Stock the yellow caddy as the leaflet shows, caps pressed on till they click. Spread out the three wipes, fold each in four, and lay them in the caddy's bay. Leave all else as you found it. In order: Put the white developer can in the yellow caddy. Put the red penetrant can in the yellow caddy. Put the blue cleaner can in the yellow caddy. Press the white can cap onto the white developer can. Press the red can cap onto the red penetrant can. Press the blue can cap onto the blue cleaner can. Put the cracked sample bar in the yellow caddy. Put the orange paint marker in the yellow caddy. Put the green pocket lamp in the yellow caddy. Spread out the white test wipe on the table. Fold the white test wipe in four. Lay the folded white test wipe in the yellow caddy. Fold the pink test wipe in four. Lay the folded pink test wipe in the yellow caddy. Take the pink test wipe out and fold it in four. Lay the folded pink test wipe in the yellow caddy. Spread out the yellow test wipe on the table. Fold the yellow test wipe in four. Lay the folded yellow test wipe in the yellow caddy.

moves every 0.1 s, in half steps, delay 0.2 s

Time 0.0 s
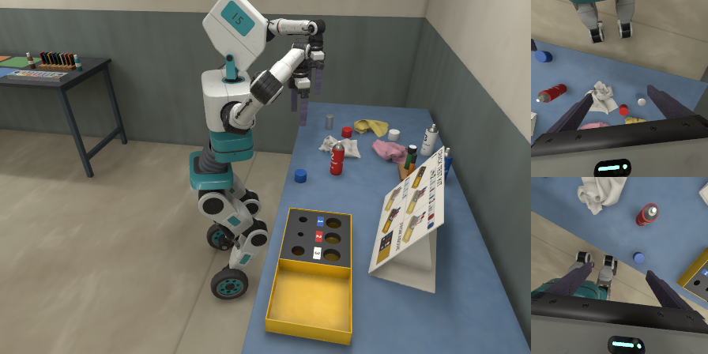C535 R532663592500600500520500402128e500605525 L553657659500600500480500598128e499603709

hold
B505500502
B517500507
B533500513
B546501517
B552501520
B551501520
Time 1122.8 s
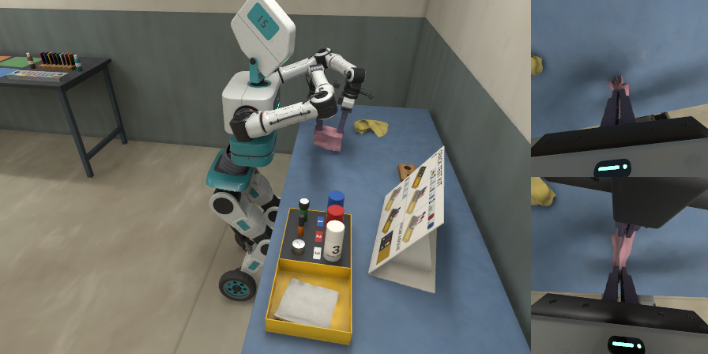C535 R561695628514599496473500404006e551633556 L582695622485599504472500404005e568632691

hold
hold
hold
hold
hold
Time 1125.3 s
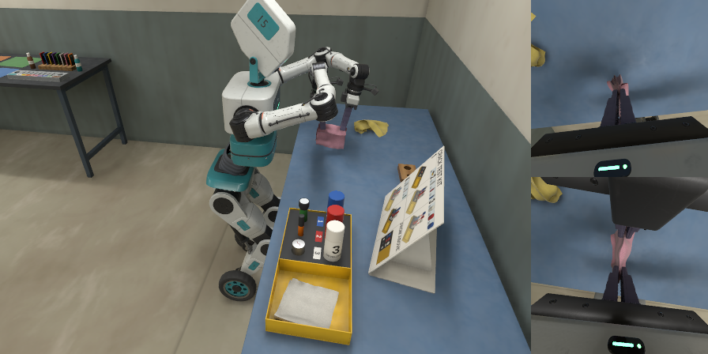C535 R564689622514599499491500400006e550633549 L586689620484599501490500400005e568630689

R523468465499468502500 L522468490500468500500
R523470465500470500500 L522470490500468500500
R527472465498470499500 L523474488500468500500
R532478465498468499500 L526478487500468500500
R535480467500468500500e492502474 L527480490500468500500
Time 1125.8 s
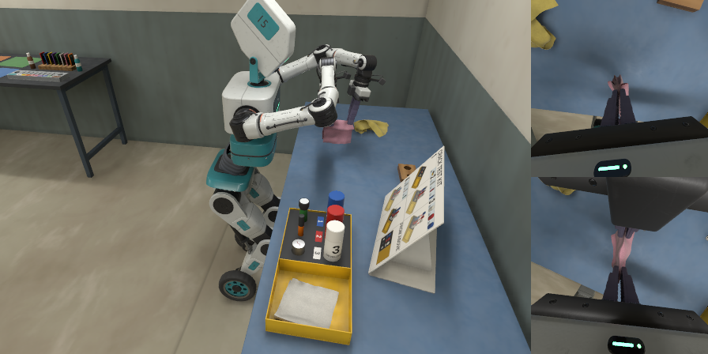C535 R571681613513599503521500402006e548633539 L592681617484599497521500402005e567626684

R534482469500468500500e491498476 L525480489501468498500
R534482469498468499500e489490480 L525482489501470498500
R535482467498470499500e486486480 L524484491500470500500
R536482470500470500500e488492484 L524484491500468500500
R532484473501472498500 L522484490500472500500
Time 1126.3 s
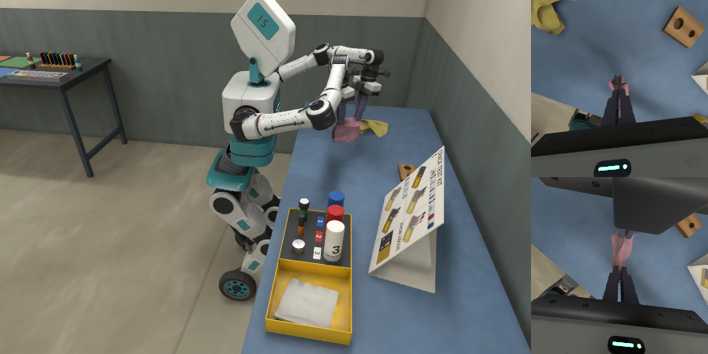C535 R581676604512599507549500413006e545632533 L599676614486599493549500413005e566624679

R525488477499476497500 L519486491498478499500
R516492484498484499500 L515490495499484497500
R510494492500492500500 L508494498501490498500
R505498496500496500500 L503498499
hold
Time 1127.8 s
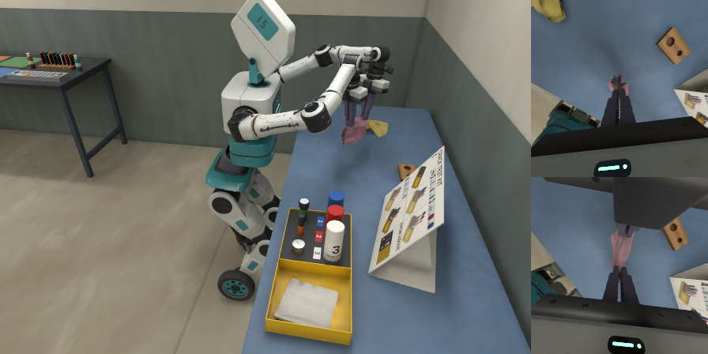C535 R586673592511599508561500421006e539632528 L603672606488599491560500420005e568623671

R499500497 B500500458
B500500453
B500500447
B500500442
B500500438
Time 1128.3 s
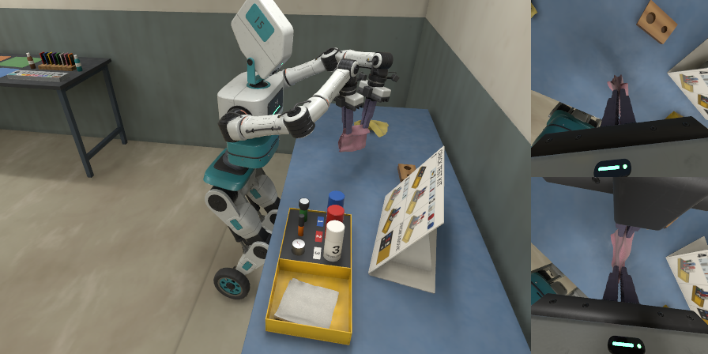C535 R579672574512599506546500411006e522632518 L598672584486599493546500411005e574623654

B500500435
B500500431
R498498499 L499500497 B500500427
B500500424
B500500422
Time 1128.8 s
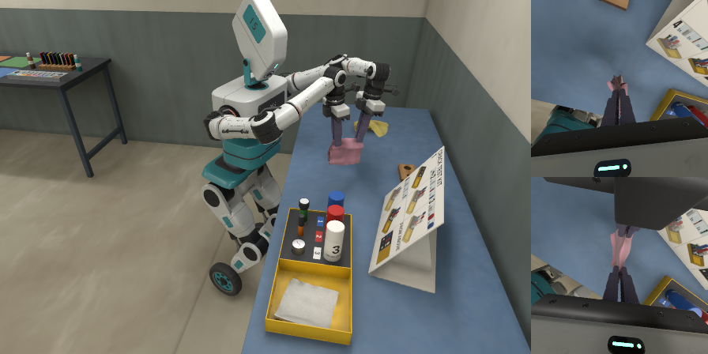C535 R562672549514599503522500402006e494632509 L584672553485599497522500402005e579623627

R500500500 B500500420
B500500418
B500500417
R498500499500500500490 B500500417
B500500417
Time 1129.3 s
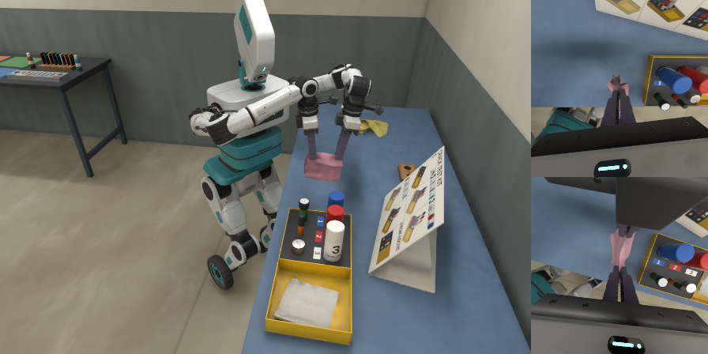C535 R535672525514599499491500400006e457632509 L557672523485599502491500400005e575623595

B500500417
B500500417
B500500419
B500500421
B500500423
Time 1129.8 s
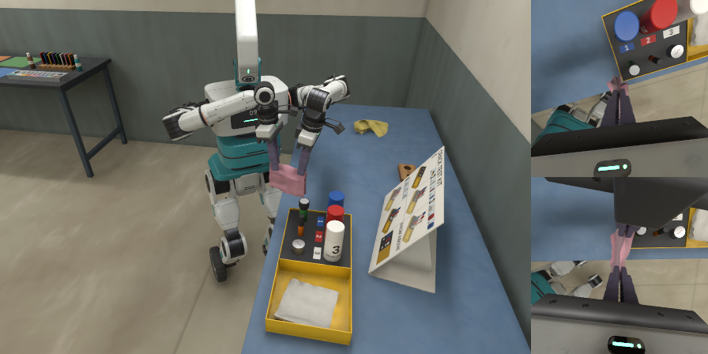C535 R501672511513599495460500408005e422632520 L521672502486599506460500408005e561623565

B500500426
B500500429
L500500500499500502500 B500500433
B500500437
R503500499 B500500441
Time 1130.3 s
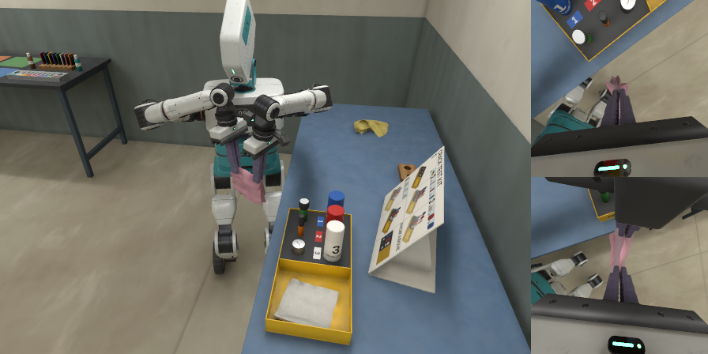C535 R469672508511599491436500423005e395632539 L486672494488599510436500423005e541623543

B500500445
B500500451
L501500498 B500500456
B500500461
B500500467
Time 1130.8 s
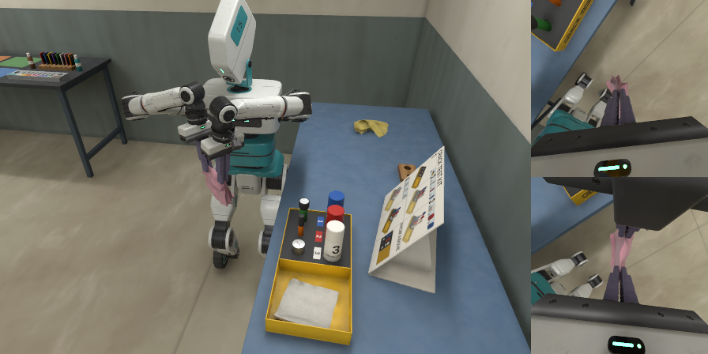C535 R446672512509599489422500437005e380632556 L459672495490599512422500438005e524623531

B500500474
R502500501 B500500480
B500500485
R503500499 L503500499 B500500491
B502500497
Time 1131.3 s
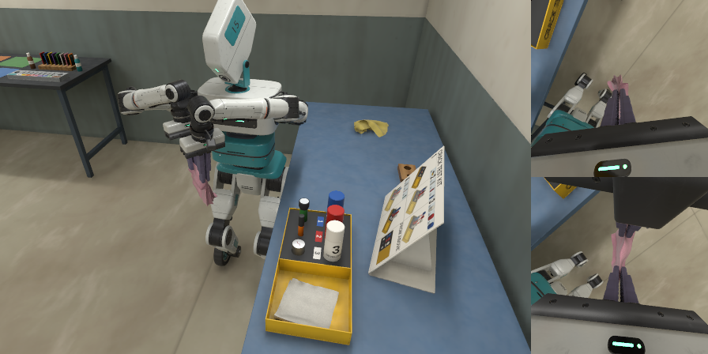C535 R436672515508599488417500445005e375632565 L448672496491599513417500445005e516623527

B508500501
B518500501
B529500500
B539500500
B547500500
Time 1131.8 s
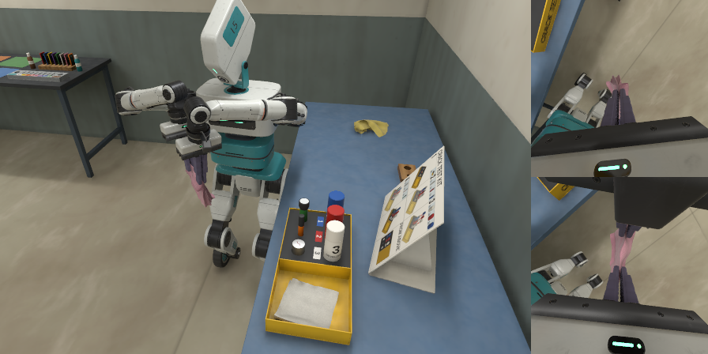C535 R433672508508599488416500445005e372632559 L445672490491599513416499446005e513623520

B554500500
B559500500
B563500500
B566500500
B566500500
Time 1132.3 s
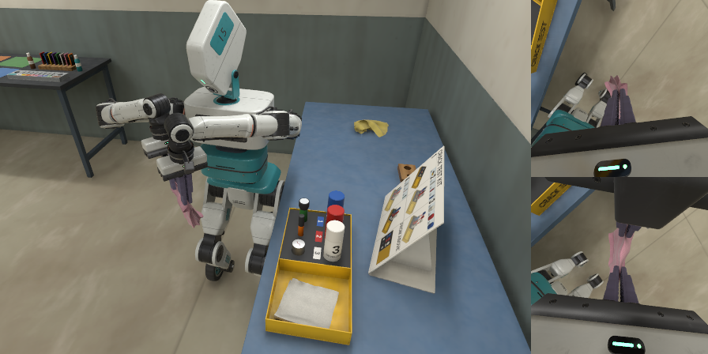C535 R425672479508599488416500445005e364632530 L437672460491599513416500446005e504623491

B565500500
B561500500
B557500501
L499500502500500500500 B550500501
B543500500
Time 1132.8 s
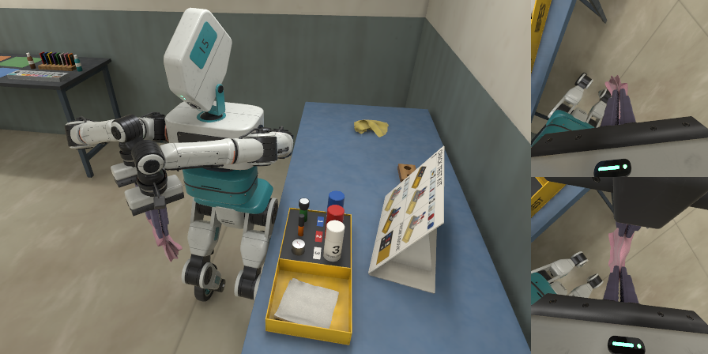C535 R415672445508599488416500445005e355632496 L427672427492599513416500445005e495624457

B534500500
L499498502 B524500500
B513500500
B505500502
B502500508
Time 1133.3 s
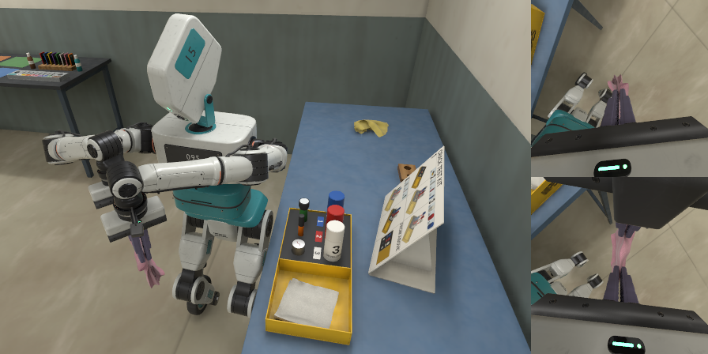C535 R411673429508599489416500445005e350632480 L423673410492599513416500445005e490624441

B504500519
B508500531
B512500542
R503500499 L503502499 B515501551
R503500499 L503500499 B516501559
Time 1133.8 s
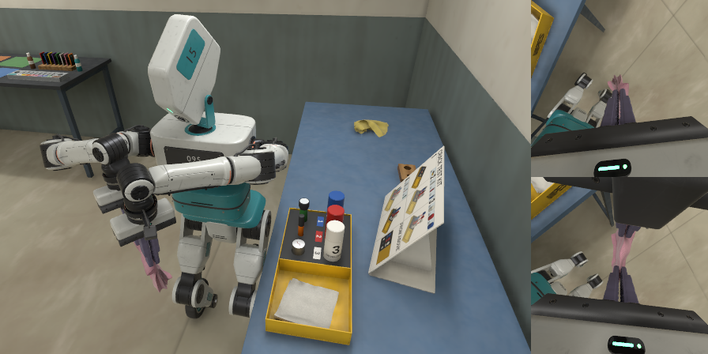C535 R420672423509599489422500438005e355632468 L433672406490599512422500438005e498623442

B518501566
L502500501 B519501571
B520501574
B520502576
R502500501 B520502577
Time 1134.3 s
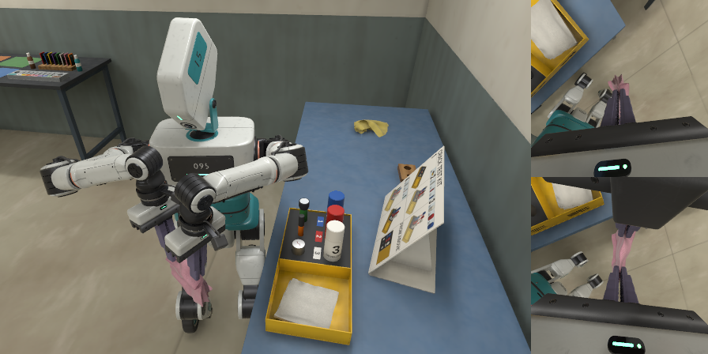C535 R449672409511599492440500420005e374632436 L466673396487599509440500420005e520623447

B520501575
B519501571
B518501566
B516501559
B514501551
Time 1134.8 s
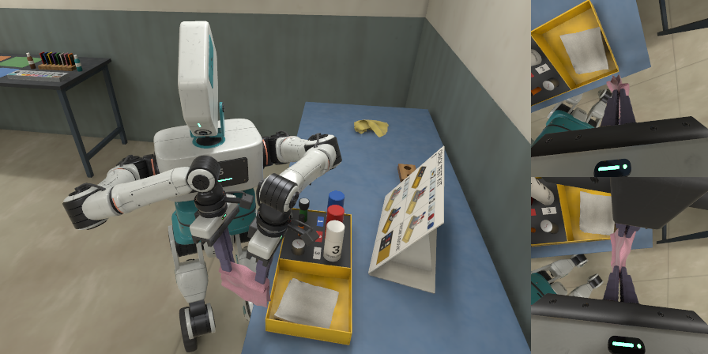C535 R480673403513599495462500407005e398632413 L500673395485599506462500408005e537624457

B511501542
R497498501 B508500532
L498500499 B505500521
B502500509
R497500498 L497500498
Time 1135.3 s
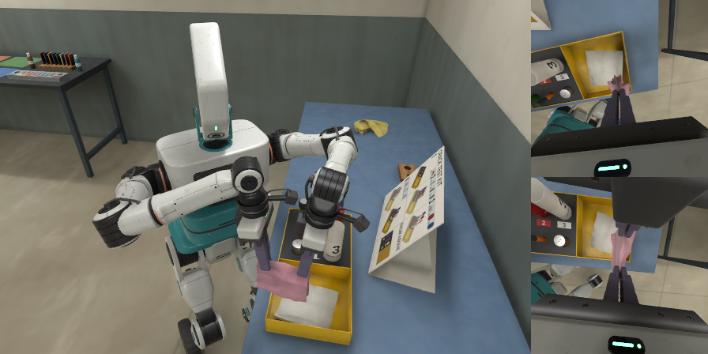C535 R502672404513599497479500402005e422632397 L523672399485599503478500402005e550624468

hold
hold
hold
hold
hold
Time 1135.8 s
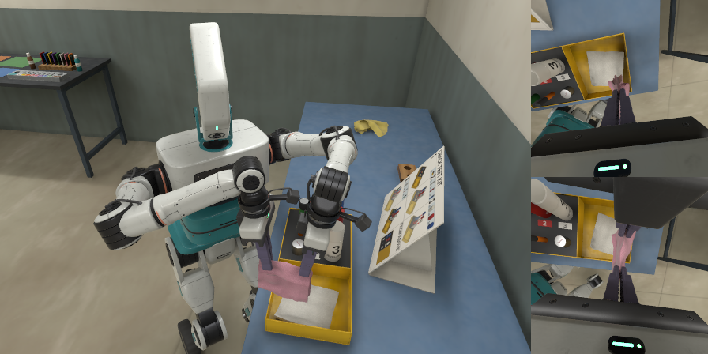C535 R501672404514599497479500402005e422632397 L523673399485599503478500402005e550624468

hold
hold
hold
hold
hold
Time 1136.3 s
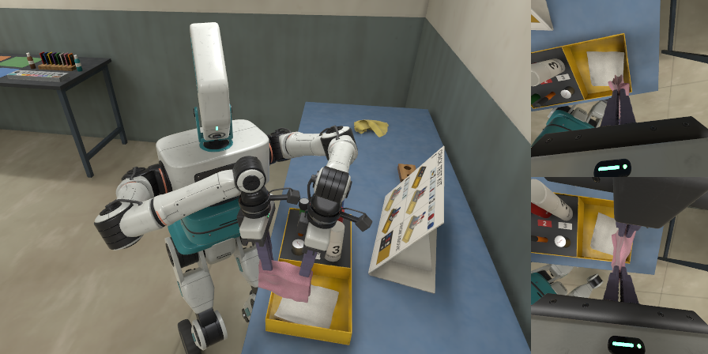C535 R501672404514599497479500402005e422632397 L523672399485599503479500402005e550624468

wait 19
R501500498
R504504493497500501500 L504504493497500501500
R509510484495500501500 L509510484495500501500
R516516472490498501500 L518516473490498501500
R522520462485498503500 L522520462486498501500
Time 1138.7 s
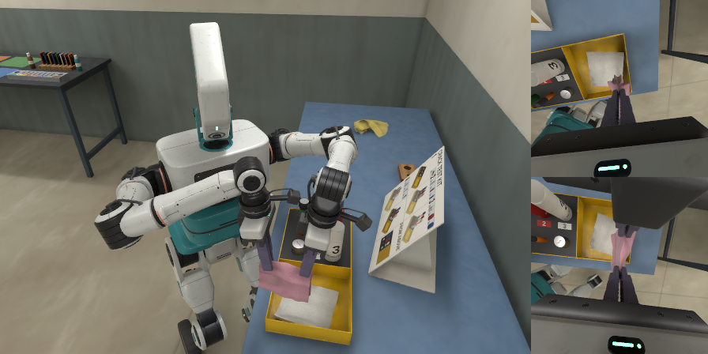C535 R502673403513599496479499402005e423632397 L523673398484599502478498402005e550624468

R524522459483498502500 L523522460485498503500
R524524459483498502500 L526524460484498504500
R523524460485498503500 L525524461484498504500
R522524462485500503500 L522524462485498503500
R519528467487500502500 L519526467486498501500
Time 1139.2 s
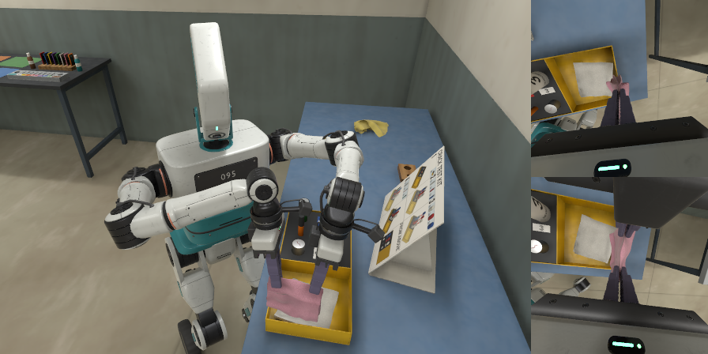C535 R508679392511598483480485403005e429633399 L530679388482598489480485403005e554629468

R516532472490500501500 L516530472488500500500
R516532477491500499500 L514534476491500499500
R512532479491500499500 L513534478493500500500
R511532481493498500500 L511532481492500502500
R510532483495498501500 L512530484
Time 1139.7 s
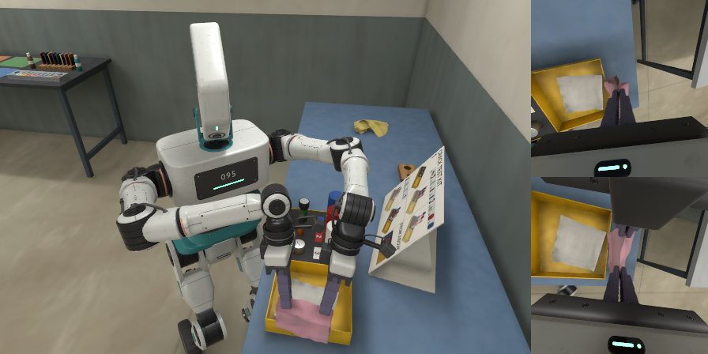C535 R513687384510596473480475405005e433637399 L534687380481596479481475405005e557634468

R508528491495500501500 L508528491496500500500
R504526498 L502526497
R501524503 L501524503
R501522503 L502522504
R501516503 L502516501
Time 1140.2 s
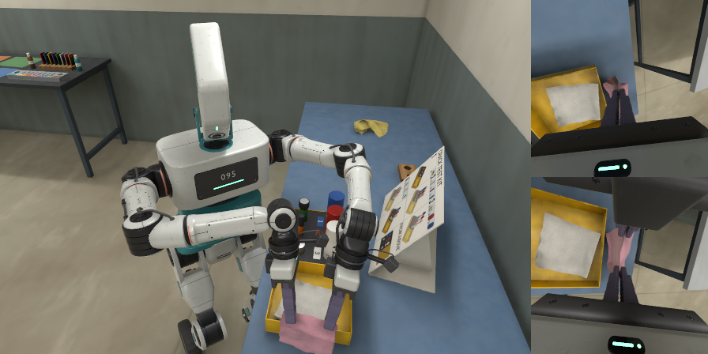C535 R515695382509595469481471406005e434640398 L536695377481595475481471406005e560638469

R501508503 L500508500499500502500
hold
hold
hold
hold
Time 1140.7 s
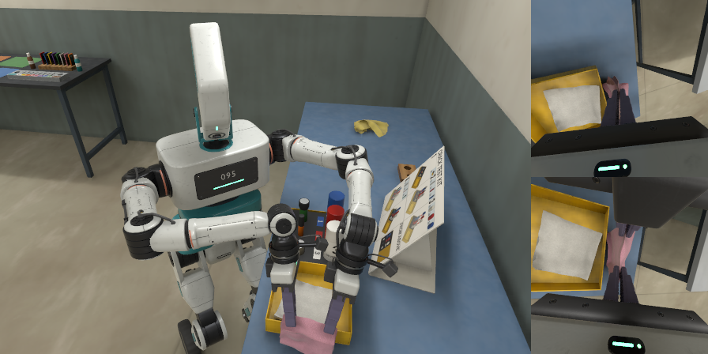C535 R515698382509595469481471406005e434641398 L537698378480595474481470406005e561639469

hold
hold
hold
hold
hold
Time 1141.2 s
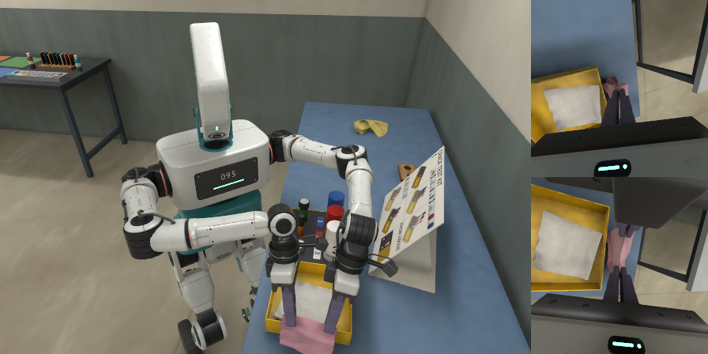C535 R515698382509595469481471406005e434641398 L537698378480595474481471406005e561639469

hold
hold
hold
hold
hold
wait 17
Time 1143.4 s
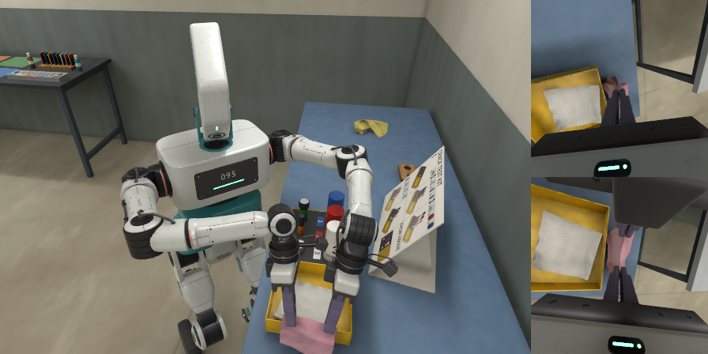C535 R515698382509595469481471406005e434641398 L537698378480595474481471406005e561639469

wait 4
R500504504 L501504505503500499500
R501506510503500499500 L502506513
R503510518505500499500 L503510518504500500500
R505510524505500499500 L505510524505500499500
R505512526505500499500 L504514528507500500500
R504514528507500500500 L504514528507498500500
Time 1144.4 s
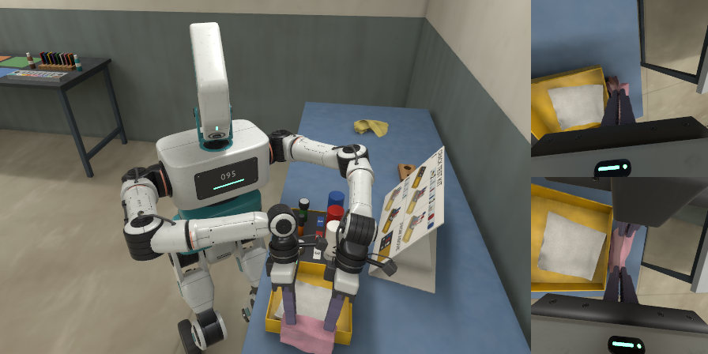C535 R516700386510595472481474405005e434642398 L537700382481595477481474405005e563639471

R504514528507500500500 L505514526507500500500
R503514527507500500500 L504514525507500500500
R504514525505500499500 L503514527507500500500
R505516526505500499500 L504516528507500500500
R505516526507498500500 L505516526505500499500
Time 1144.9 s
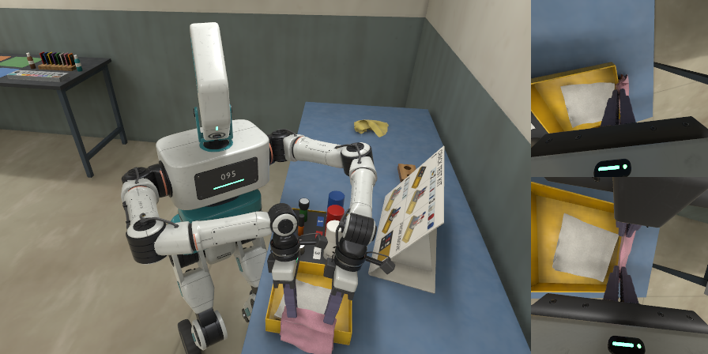C535 R517704393510597477480480404005e435644398 L538704389481597483481480404005e566640474

R504514525507498500500 L504516525505500499500
R502514524505500499500 L505514524507500500500
R503514523505500499500 L503514523507500500500
R503514523505500499500 L503514523505500499500
R503514523504500500500 L503514523505500499500
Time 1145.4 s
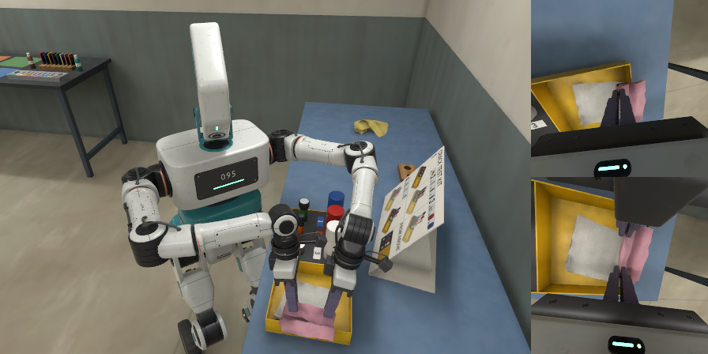C535 R518708400512598483481485403005e436647398 L539708396482598489481485403004e569640476

R504514521504500500500 L504512521
R503514518504500500500 L503512518504500500500
R504510514503500499500 L502510513
R502504508503500499500 L502506508503500499500
R500502504 L500502504
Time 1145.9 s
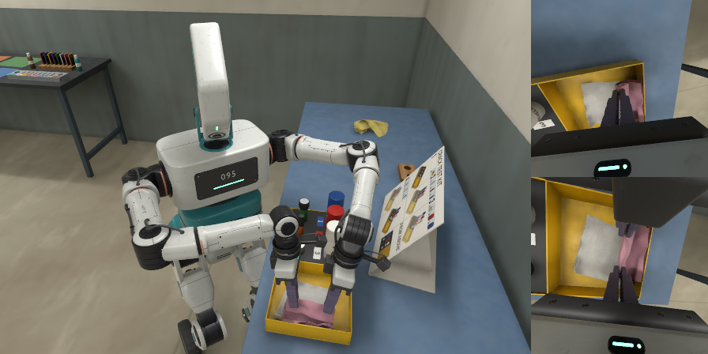C535 R519711405512598487480489403005e437649398 L540711401483598492481489402004e571641479

L499500502
hold
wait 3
R501500503 L501502503
R502502508 L502502508
R502504513 L502504513
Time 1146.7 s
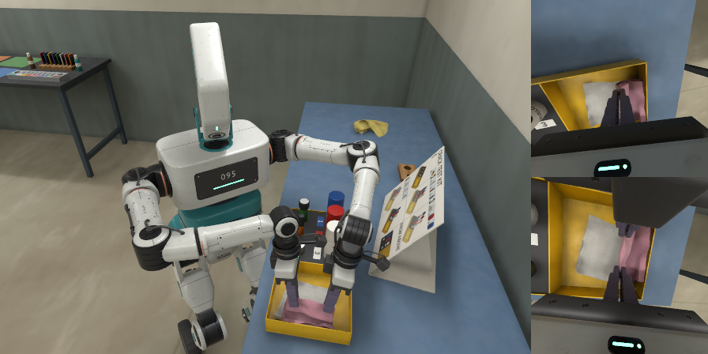C535 R519712406512598487480490402005e437649398 L540712402483598493481490402004e571641479

R503504515 L503504515
R503504518 L503504518
R503504518 L503504518
R503504515 L503504515
R501506514 L501506514
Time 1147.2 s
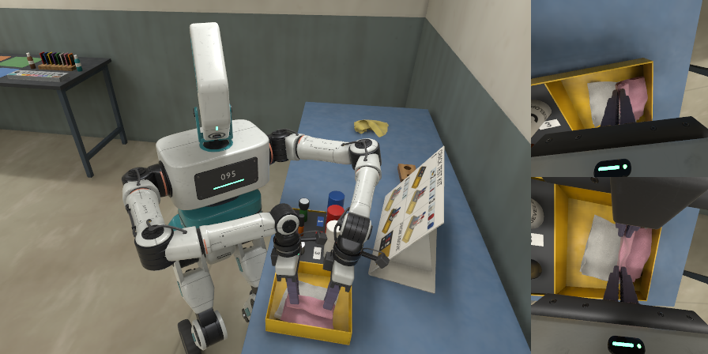C535 R519713409512598487480490402005e439650399 L541713405483598493481490402004e573641482

R503508515498500499500 L501506514500500500500
R503508515 L503506515
R501506514499500502500 L504506514497500501500
R502506513499500502500 L503508511
R502504508 L502506508
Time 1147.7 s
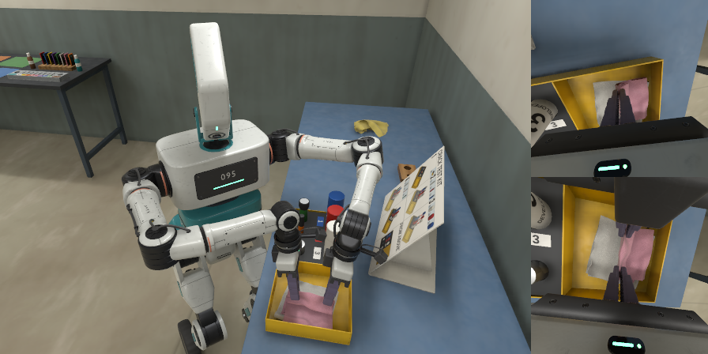C535 R520714414512598486480489403005e441650399 L541714410483598492481489403004e577641487

R501504505 L500504507
hold
hold
hold
hold
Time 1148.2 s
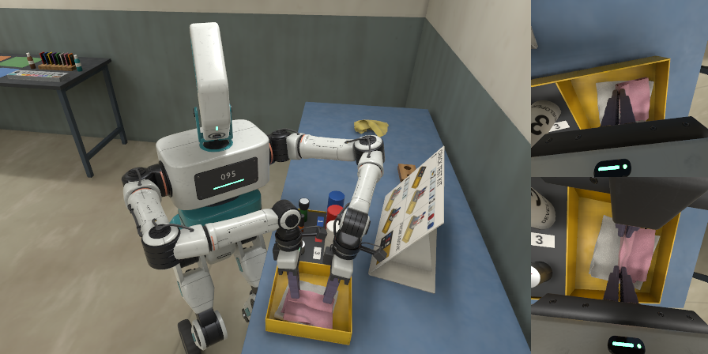C535 R520715416512598486480488403005e442650400 L542715411483598492481488403004e578642488

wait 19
R500502500497500501500 L501502498497500501500e501494503
R499504497 L499504497
R499508497496498500500 L499508497496500500500
R499510497496498500500 L499510497496500500500
R499510497496500500500 L500510496495500501500
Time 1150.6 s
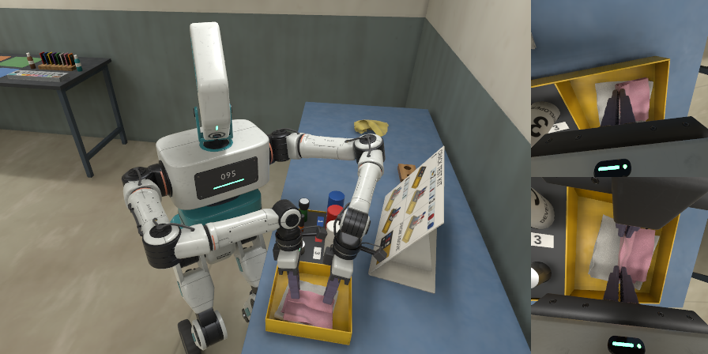C535 R520716415511598484481486403005e442650400 L542716411483598490480486403005e578641489

R499510497496500502500 L500510496
R499508497497500501500 L499508497497500501500
R498506496 L499508497
R498506496499500502500
hold
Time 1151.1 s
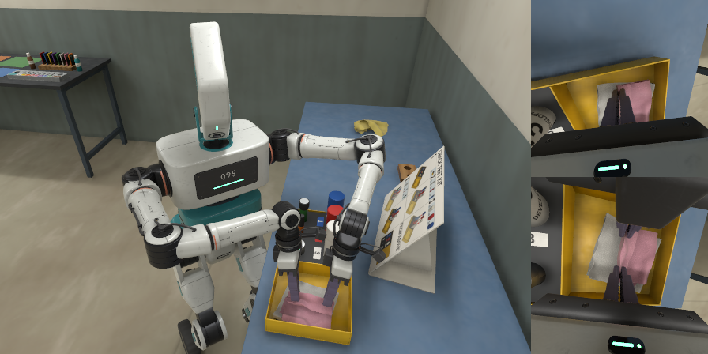C535 R520718415512597481481483403005e443651400 L542718410482597486481483403005e579642490

hold
hold
R500498500503500499500 L501500503503500499500
R499492502504500500510 L501496503504500500510
R500492504504500500508 L501494503505500499508
R501492505505500499521 L501494505505500499521
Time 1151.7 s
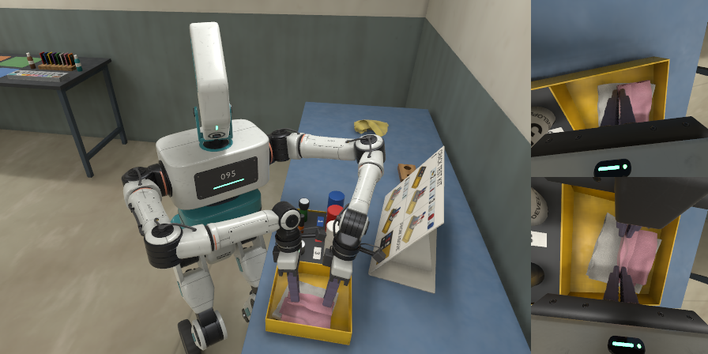C535 R520718415511598481481483403005e442650400 L542717410482597487481483403005e578642489

R502494508507500500500 L501496510507500500500
R502496513508500498533 L502496513508500498527
R503498515510500499500 L503496515508500498500
R503498515510500499524 L503496515510500499513
R503496518510500499500 L503496515513500498500
